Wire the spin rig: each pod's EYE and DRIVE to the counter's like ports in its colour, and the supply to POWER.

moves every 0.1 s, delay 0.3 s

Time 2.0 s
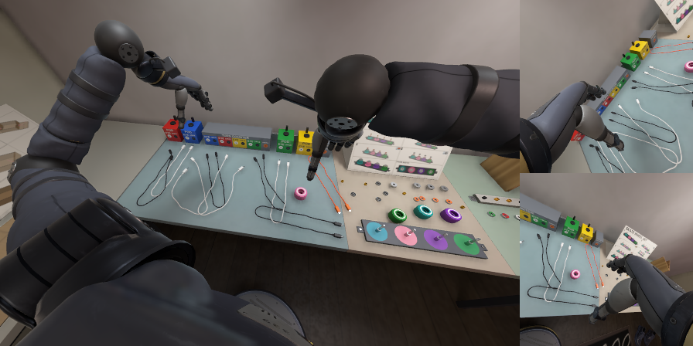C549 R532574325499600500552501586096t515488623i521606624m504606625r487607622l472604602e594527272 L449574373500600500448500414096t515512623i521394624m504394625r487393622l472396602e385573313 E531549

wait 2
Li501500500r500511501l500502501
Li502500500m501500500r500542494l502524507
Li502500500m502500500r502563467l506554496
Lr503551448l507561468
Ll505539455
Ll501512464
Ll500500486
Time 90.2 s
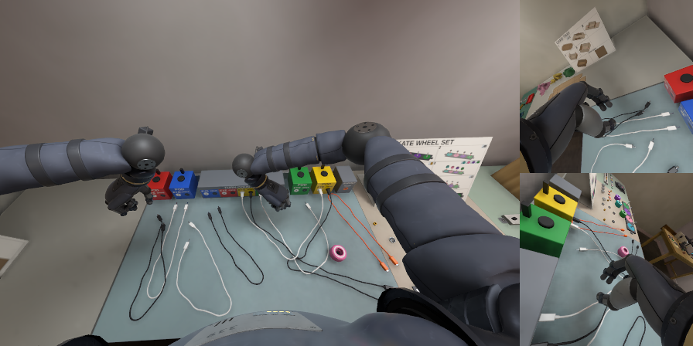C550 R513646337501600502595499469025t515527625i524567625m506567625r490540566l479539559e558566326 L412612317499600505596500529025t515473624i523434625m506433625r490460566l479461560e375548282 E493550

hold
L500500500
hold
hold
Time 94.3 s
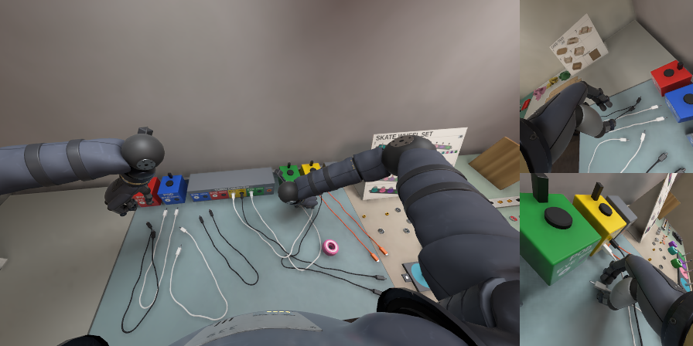C550 R542670349498600505591500542023t515528625i524567625m506566625r490540566l479539559e580571322 L412612317499600505596500529025t515473624i523434625m506433625r490460566l479461560e373548280 E493550

Rt500506499i500495500m500495500
Rt500506499i500495500m500495500
Rt500501499i500499500m500498500
Rt501507498i499497499m500498499r500500499
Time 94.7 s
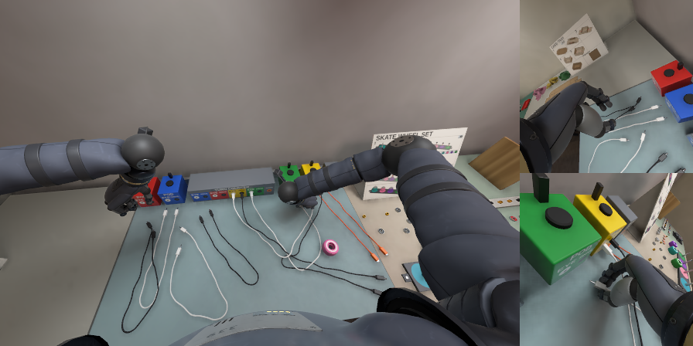C550 R542670349498600505591500542011t515533625i524560625m506559625r490540566l479539559e580571322 L412612317499600505596500529025t515473624i523434625m506433625r490460566l479461560e373548280 E493550

Rt501514495i498495497m500496497r500500497l500501498
Rt502519494i498492497m500494497l501500497
Rt502515495i499494497r500500497l501501497
Rt501512496i499495498m500495498r500500497l501501497
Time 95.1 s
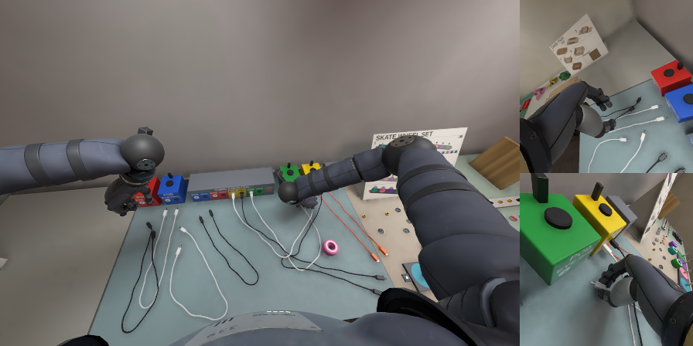C550 R542670349498600505591500542008t515535624i524558626m506557625r490540566l479539559e580571322 L412612317499600505596500529025t515473624i523434625m506433625r490460566l479461560e373548280 E493550

Rt501513496i499494498r500500497
Rt501512496m499495498r500500497l500500498
Rr500501497l500500498
Rl500500498
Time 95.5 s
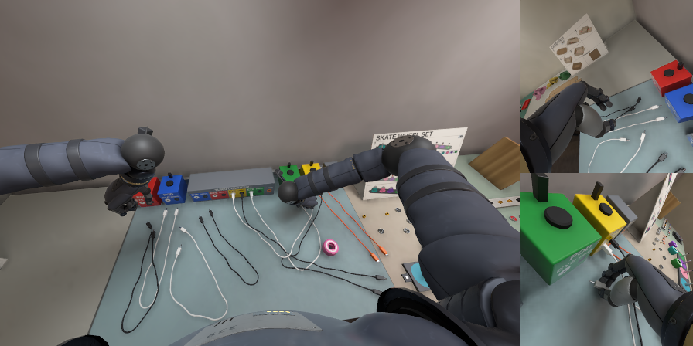C550 R542670349498600505591500542006t515536624i524558625m507557625r490540562l479540555e580571322 L412612317499600505596500529025t515473624i523434625m506433625r490460566l479461560e373548280 E493550

Rr500501497l500501498
R502499496
R506497489r500501498l500501499
R509495485
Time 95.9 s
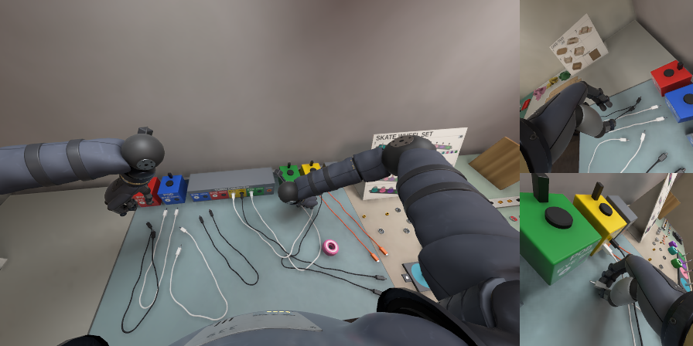C550 R542670349498600505591500542006t515536624i524558625m506557625r490541559l479540553e580571322 L412612317499600505596500529025t515473624i523434625m506433625r490460566l479461560e373548280 E493550

R511492483
R508488486
R505484492500501500500
R502485496
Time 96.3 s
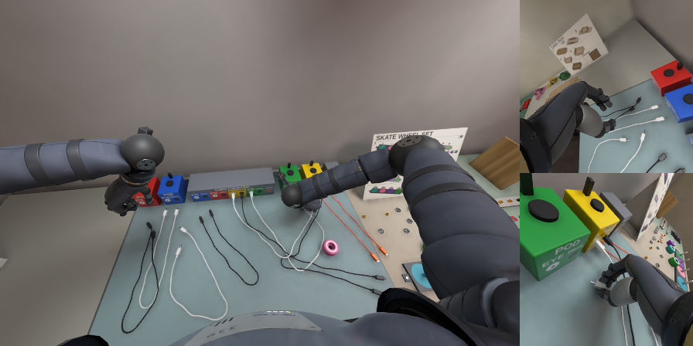C550 R545668344498600505591500542006t515537624i524558625m506558625r490542556l478541551e583570321 L412612317499600505596500529025t515473624i523434625m506433625r490460566l479461560e373547280 E493550

hold
hold
hold
R500500500
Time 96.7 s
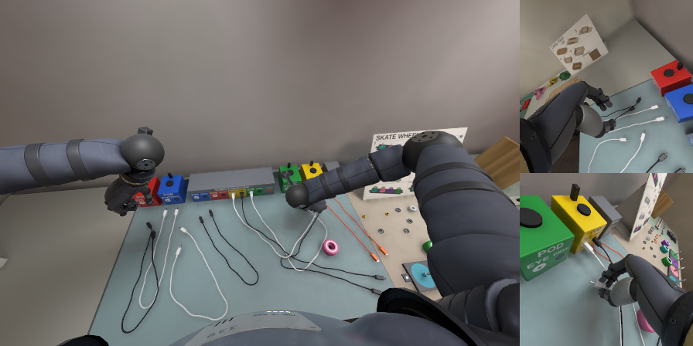C550 R547662341498600505591500541006t515537624i524558625m506558625r490542556l478541551e587567320 L412612317499600505596500529025t515473624i523434625m506433625r490460566l479461560e373547280 E493550

R500495500500501500500
R499485500500503500500
R494481498501508501500
R487482495503514502500
R481488493503517501500
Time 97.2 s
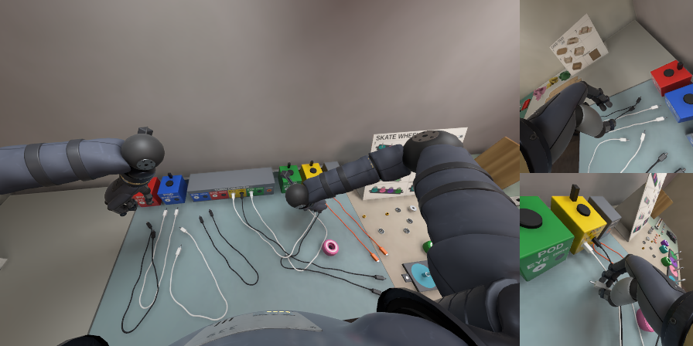C550 R547662341498600505591500541006t515537624i524558625m506558625r490542556l478541551e587566320 L412612317499600505596500529025t515473624i523434625m506433625r490460566l479461560e373547280 E493550

R479495492503518501500
R479500493503518501500
R480503493503516501500
R484505494503512501500
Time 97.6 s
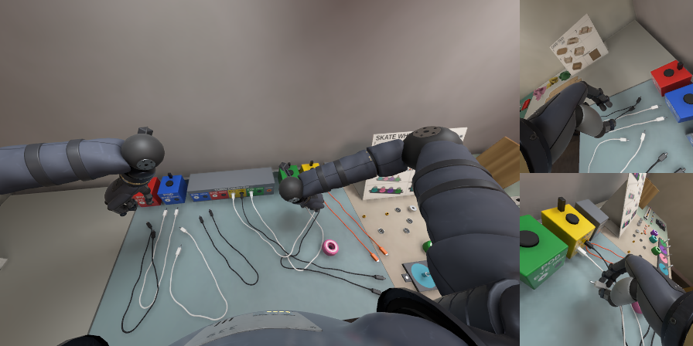C550 R543655340497600508596501527006t515537624i524558625m506558625r490542556l478541551e584565321 L412612317499600505596500529025t515473624i523434625m506433625r490460566l479461560e373548280 E493550

R489507495502508500500
R494506498501505500500
R497503499
R499501500
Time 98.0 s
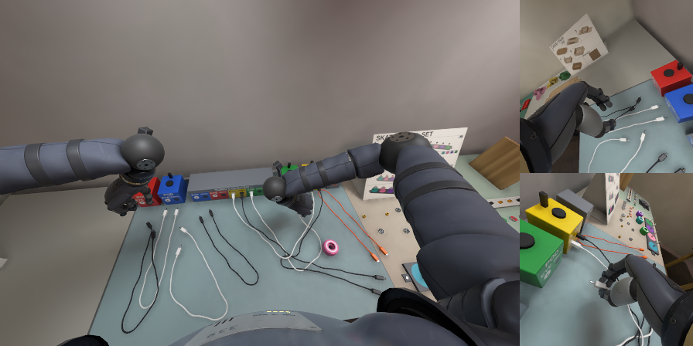C550 R533655336499599514600501500006t515537624i524558625m506558625r490542556l478541551e576570323 L412612317499600505596500529025t515473624i523434625m506433625r490460566l479461560e373547280 E493550

hold
hold
hold
R499502510498499500500
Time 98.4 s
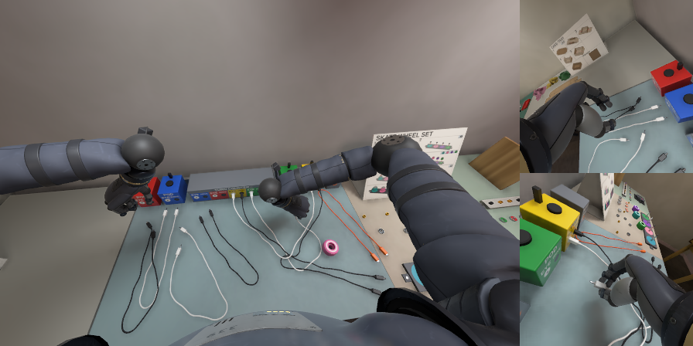C550 R531657336500599515600501495006t515537624i524558625m506558625r490542556l478541551e574572324 L412612317499600505596500529025t515473624i523434625m506433625r490460566l479461560e373547280 E493550

R498505520496499500500
R497505522496499500500
R497505522496499499500
R497506525495499499500
R497507527495499500500
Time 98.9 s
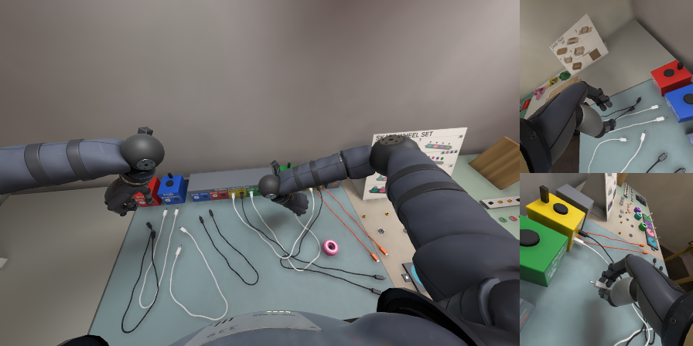C550 R531658340499599512600501496006t515537624i524558625m506558625r490542556l478541551e573572324 L412612317499600505596500529025t515473624i523434625m506433625r490460566l479461560e373548280 E493550

R497505523497499500500
R498502517498499500500r499501499l500501499
R498500512
R499500508
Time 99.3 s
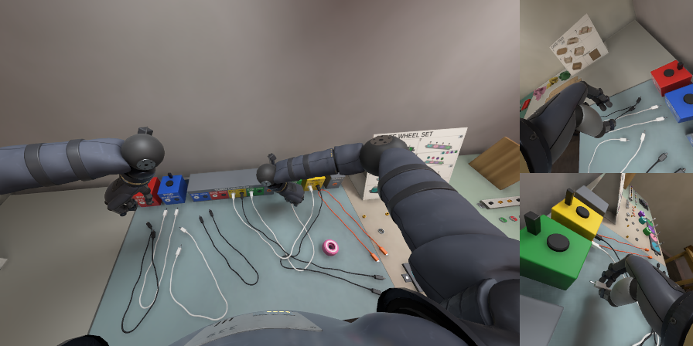C550 R530661351500600505600500498006t515537624i524558625m506558625r490542556l478541551e568573325 L412612317499600505596500529025t515473624i523434625m506433625r490460566l479461560e373548280 E493550

R500500505
R500500504
R500500503
R499500503
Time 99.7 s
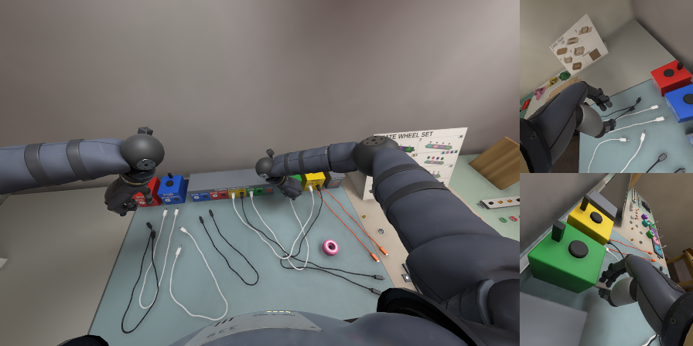C550 R529661356500600502600500498006t515537624i524558625m506558625r489543556l478542551e565574325 L412612317499600505596500529025t515473624i523434625m506433625r490460566l479461560e373548280 E493550

R499499505501501500500
R498499508501503500500t502514495i498493498m500494497
R497500511500505500500t503516495i498492498m500493497
R497500512500506500500t503517494i498492497
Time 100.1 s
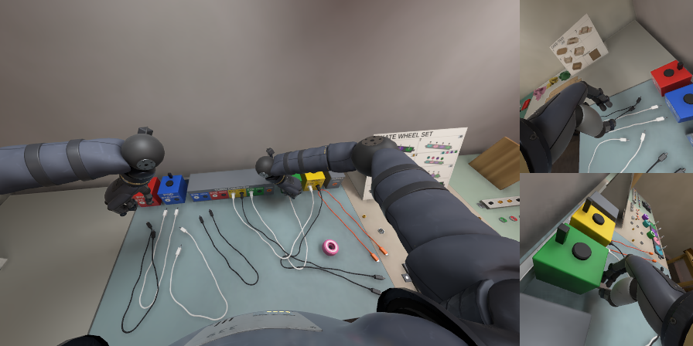C550 R529662358500600503600500498006t514537624i524558625m506558625r489543556l478542551e564574325 L412612317499600505596500529025t515473624i523434625m506433625r490460566l479461560e373548280 E493550

R496500514501506500500m500491496
R496500515502506500500i499491497
R496501515501507500500
R495501516502506501500
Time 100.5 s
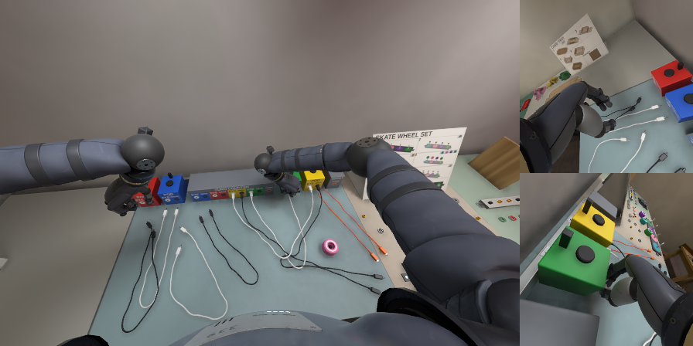C550 R528662360501600502600499492005t513538624i523559626m506559626r489543556l478542551e561575326 L412612317499600505596500529025t515473624i523434625m506433625r490460566l479461560e373548280 E493550

R496501517502501501500
R496500517502498501500 L499502504
R495499515502501500500
R495497515502505501500
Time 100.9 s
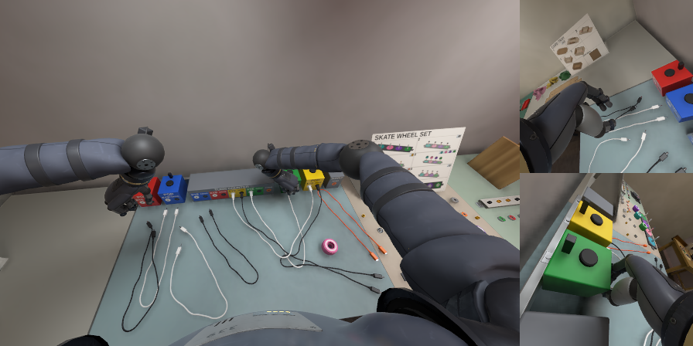C550 R527662363501600501598499482006t510541623i524559626m505563626r489543556l478542551e557577327 L412612318499600506596500529025t515473624i523434625m506433625r490460566l479461560e373548281 E493550

R495497515
R495498515502500501500
hold
R495498515502499501500
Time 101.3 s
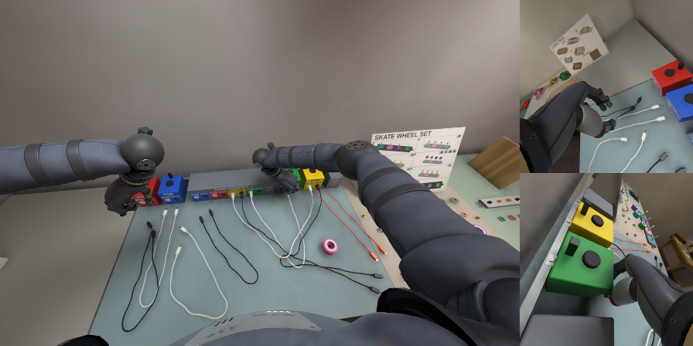C550 R527662364502600501598499479005t507542622i523560626m507565627r489543556l478542551e555577327 L412612318499600506596500529025t515473624i523434625m506433625r490460566l479461560e373548281 E493550

hold
R496498515
hold
R496498515501499501500
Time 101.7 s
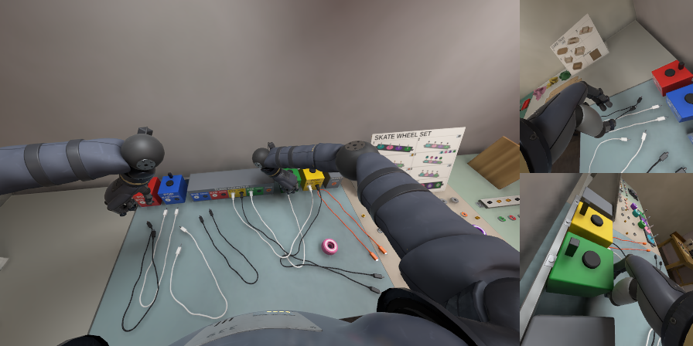C550 R527662365502600502598499479005t506542622i523560626m507565627r489543556l478542551e555578327 L412612318499600506596500529025t515473624i523434625m506433625r490460566l479461560e373548281 E493550

R497498510501496501500
R499498505501493501500
R501498501501488501500
R503498498501485500500
R502498498501490500500
R501498498500496500500t505514495m499489495
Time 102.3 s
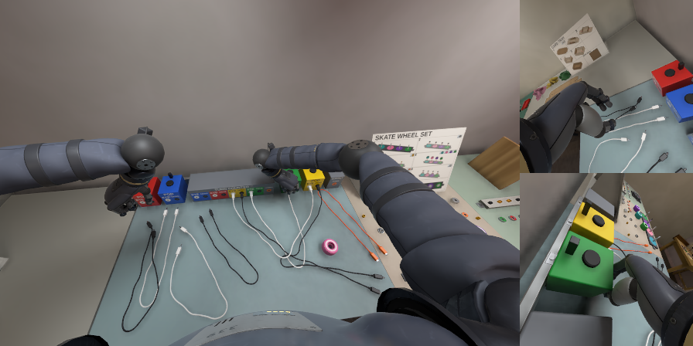C550 R527662363501600502599499484005t508542622i523560626m507564627r489543556l478542551e557576326 L412612317499600505596500529025t515473624i523434625m506433625r490460566l479461560e373548280 E493550

R501498498 L501500500
hold
hold
Rt503515495i498491497m499491496
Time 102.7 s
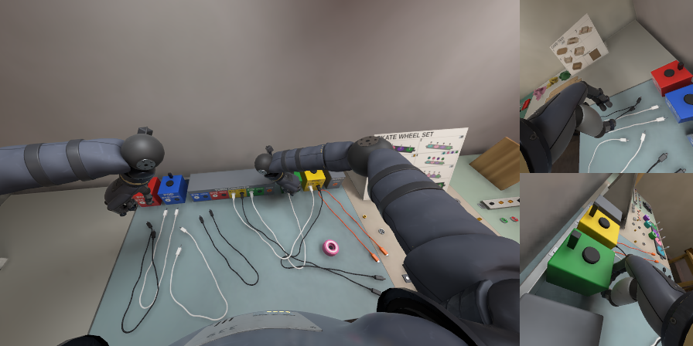C550 R528662361500600503600500498006t511539623i524559626m507561627r489543556l478542551e562574325 L412612317499600505596500529025t515473624i523434625m506433625r490460566l479461560e373547279 E493550

R501499499t502512496i499493498m499493497
R500499501t501504499i500498499m500498499 L500499499
R499500502t500499500i500501500m500501500
R499500502t501498500i500503500m500502500
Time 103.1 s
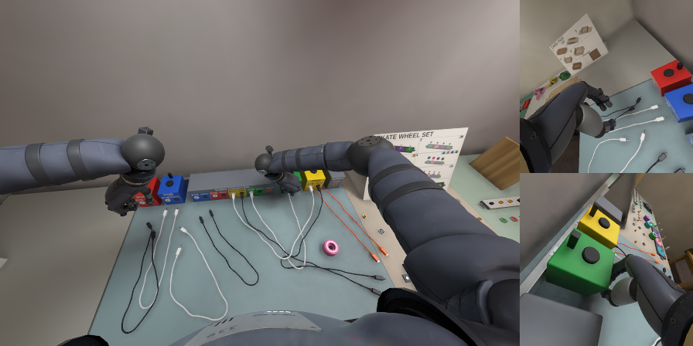C550 R528662361500600503600500498007t511538623i524559626m507561627r489543556l478542551e562574325 L412612317499600505596500529025t515473624i523434625m506433625r490460566l479461560e373547279 E493550

R499498501t501497500i500504500m500503500
R500490498t501496500i500505500m500504500
R502481492t502492501i500507500m500505499r500498504l500498503
R503476480t502493501m500503499r500499504l501497505
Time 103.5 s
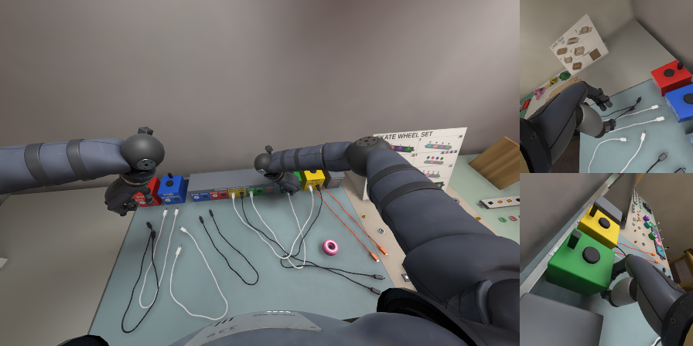C550 R528662362500600503600500498010t511537624i524561626m507563627r489543556l478542551e561575326 L412612317499600505596500529025t515473624i523434625m506433625r490460566l479461560e373548280 E493550

R504475471t502495501i500502500m499501499r500498507l501498506 L500500499
R504479469t502497500e518485499
R503485471r500500504l500500503e513488499
R502490478m500499500r500500502
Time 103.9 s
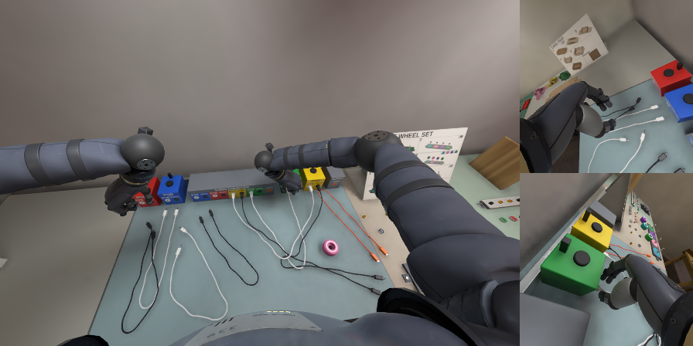C550 R528655357501600503600500499023t513530624i524568626m507568626r490541559l478540553e566570326 L412612317499600505596500529025t515473624i523434625m506433625r490460566l479461560e373547279 E493550

R502494486i500499499r500500502l500500502
R501497493
R500499497r500500502l501500501
R500500499
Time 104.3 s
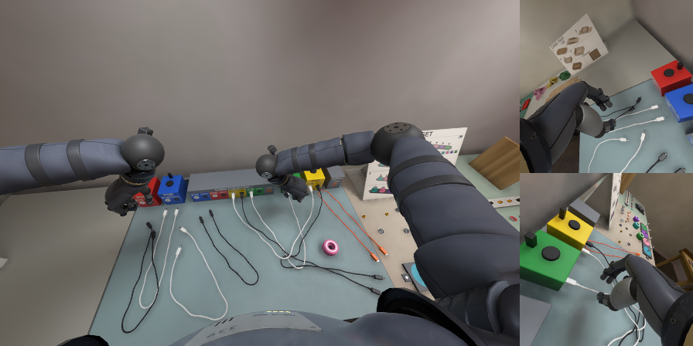C550 R530648345500600503600500499025t515527624i524567626m506568626r490541564l478540558e572565326 L412612317499600505596500529025t515473624i523434625m506433625r490460566l479461560e373548280 E493550

hold
hold
R507500490500505500500
R516500478500510500500e513496497
R523501469500515500500e520493495
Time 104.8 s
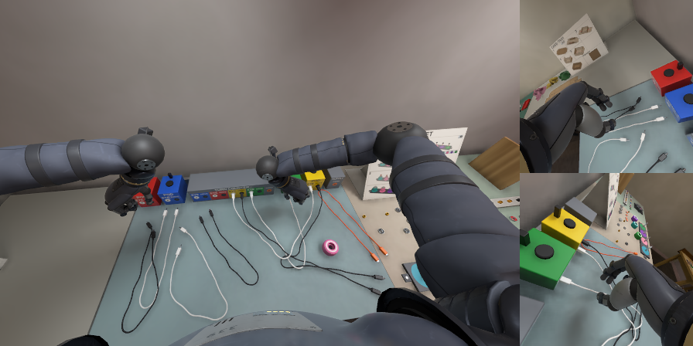C550 R530647343501600503600500499025t515527624i524566625m506567626r490540566l479539559e572565325 L412612317499600505596500529025t515473624i523434625m506433625r490460566l479461560e373548280 E493550

R527501464500520500500e526496492
R527501463500524500500
R525501466500525500500
R524501468500525500500
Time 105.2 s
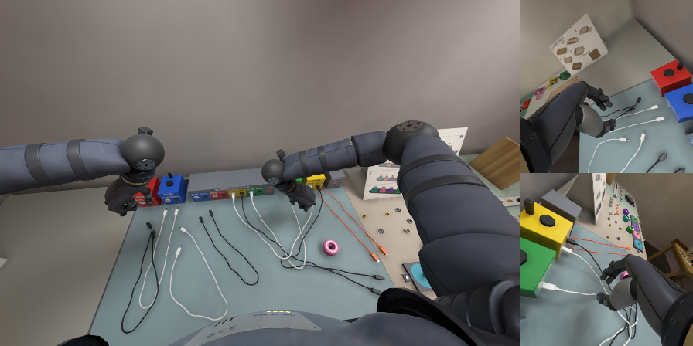C550 R536647335501600503599499485025t515527624i524566625m506567626r490540566l479539559e578563324 L412612317499600505596500529025t515473624i523434625m506433625r490460566l479461560e373548280 E493550

R523500469500526500500
R522500470500526500500
R522501470499526500500
R521501471499526500500
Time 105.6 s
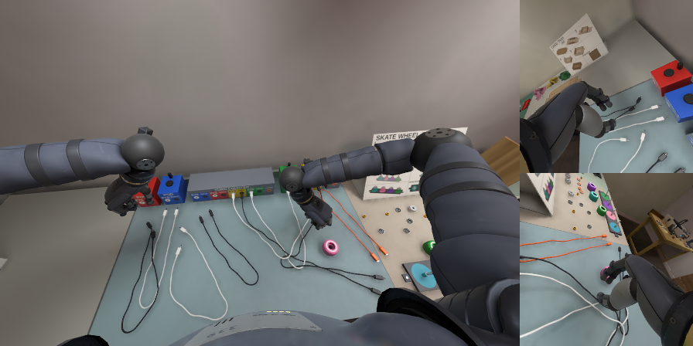C550 R546647322502600504589500454025t515527624i524566625m506567626r490540566l479539559e591565318 L412612317499600505596500529025t515473624i523434625m506433625r490460566l479461560e373548280 E493550

R521501471500525500500
R521501471500525500500
R521500471500526500500
R522500470500526500500
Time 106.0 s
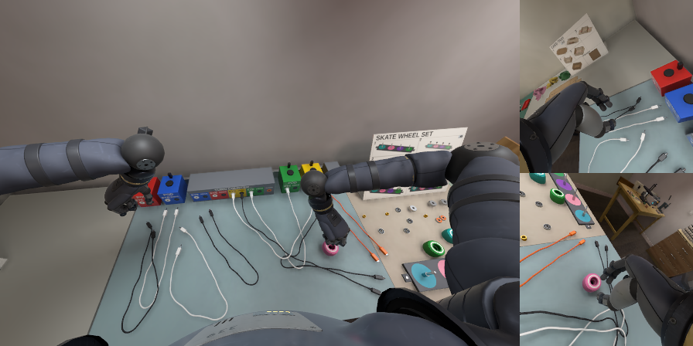C550 R556647308503600502564500423025t515527624i524566625m506567626r490540566l479539559e605566308 L412612317499600505596500529025t515473624i523434625m506433625r490460566l479461560e373548280 E493550

R522501470500525500500
R523502469500525500500
R524503468500525500500
R526506467500524500500
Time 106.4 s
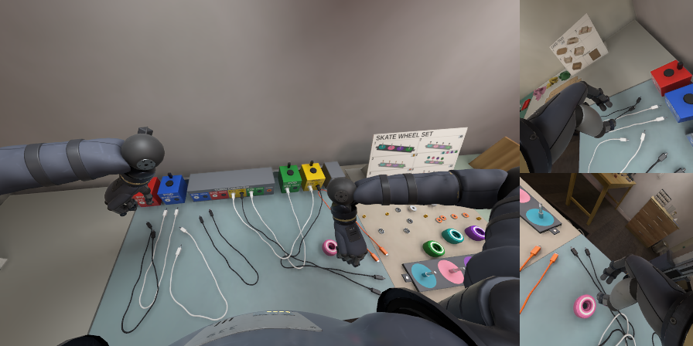C550 R566648293505600501524500403025t515527624i524566625m506567626r490540566l479539559e620565293 L412612317499600505596500529025t515473624i523434625m506433625r490460566l479461560e373548280 E493550

R526510466499523500500
R523517471499520500500
R519523479500515500500
R512522489500508500500
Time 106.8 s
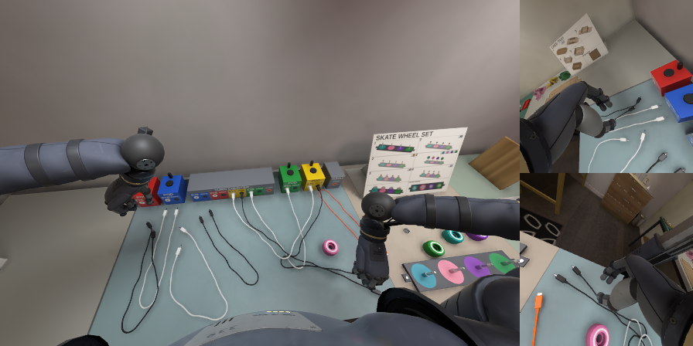C550 R577649279505600500486500401025t515527624i524566625m506567626r490540566l479539559e631561270 L412612317499600505596500529025t515473624i523434625m506433625r490460566l479461560e373548280 E493550

R506518497500503500500
R502510500
R500504500
hold
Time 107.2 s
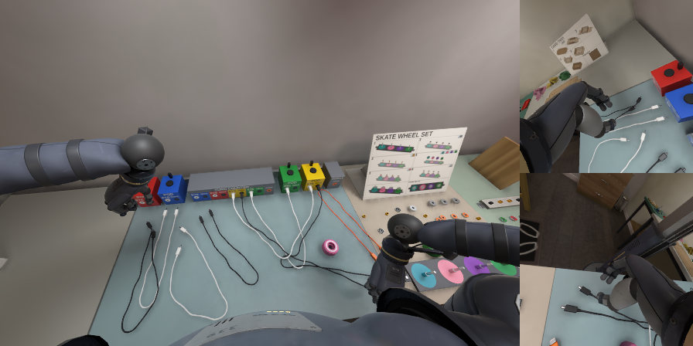C550 R585657270505600498464500407025t515527624i524566625m506567626r490540566l479539559e634559259 L412612317499600505596500529025t515473624i523434625m506433625r490460566l479461560e373548280 E493550

hold
hold
hold
R504504502500506500500
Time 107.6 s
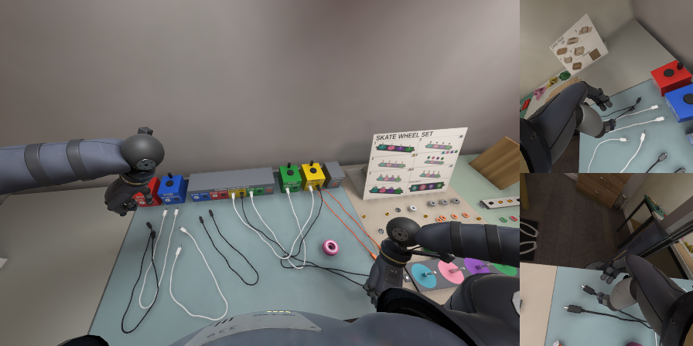C550 R586661269505600498463500407025t515527624i524566625m506567626r490540566l479539559e634559260 L412612317499600505596500529025t515473624i523434625m506433625r490460566l479461560e373548280 E493550

R508509503500511500500
R508512502500509500500
R505513501500505500500
R501513501
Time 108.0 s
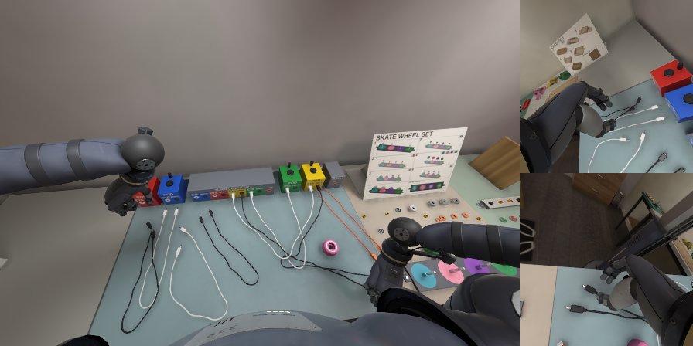C550 R587662270505600498458500409025t515527624i524566625m506567626r490540566l479539559e634559260 L412612317499600505596500529025t515473624i523434625m506433625r490460566l479461560e373548280 E493550

R500511500500501500500
R500508500
R500505500
R500503500
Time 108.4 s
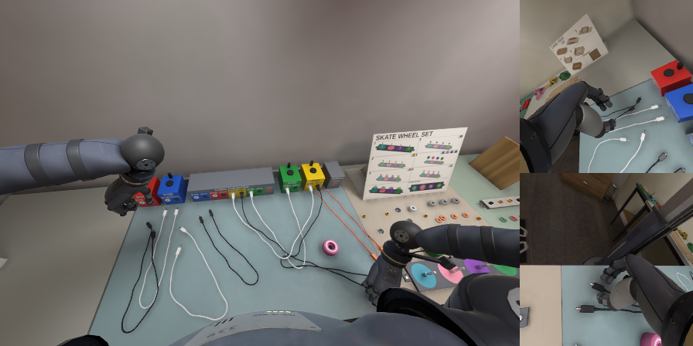C550 R589667271505600497452500412025t515527624i524566625m506567626r490540566l479539559e633560261 L412612317499600505596500529025t515473624i523434625m506433625r490460566l479461560e373548280 E493550

Rm500501500
R500502501
hold
Rt500504500i500497500m500497500
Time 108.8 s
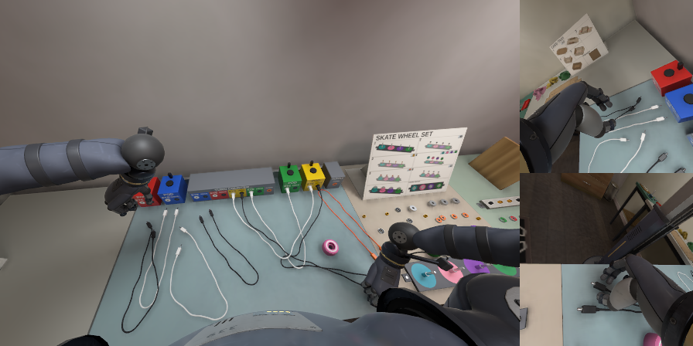C550 R589670271504600497451500413024t515527624i524566625m506566625r490540566l479539559e633561263 L412612317499600505596500529025t515473624i523434625m506433625r490460566l479461560e373548280 E493550

R500501500i500496500
R500500500t500504500m500496500
Rt500505500i500496500m500496500
Rt500504500i500496500m500496500
Rt500505500i500496500m500496500
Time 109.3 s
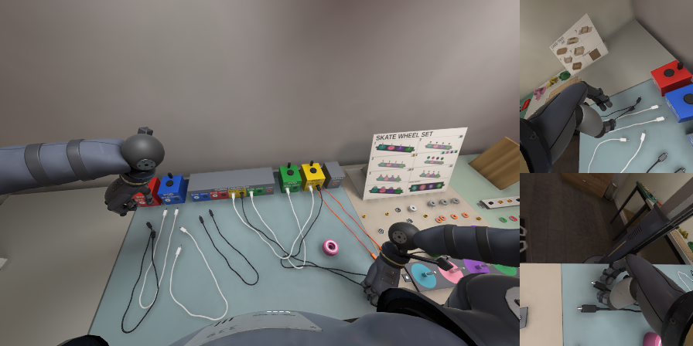C550 R589670271505600498451500413019t515529624i524564625m506564625r490540566l479539559e633561263 L412612317499600505596500529025t515473624i523434625m506433625r490460566l479461560e373548280 E493550

Rt500505500i500496501m500496501
Rt500505500i500496501m500496501
R500500500t500501500i500494500m500496500
R500496501t500503499i500497499m500499500
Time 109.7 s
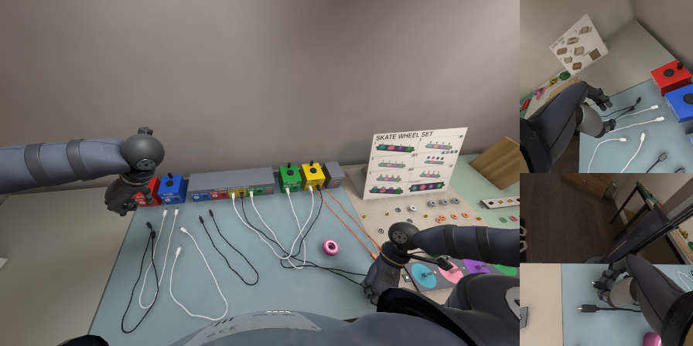C550 R589669271505600498451500413011t515533625i524559625m506559625r490540566l479539559e633561263 L412612317499600505596500529025t515473624i523434625m506433625r490460566l479461560e373548280 E493550

R499491501t501510497i499495498m500497498r500500499
R497484501t502517494i498494497m500495497r500500497l500500497
R497481501t502520493i498491497m499492496l501500497
R498487501i498490496r500500497
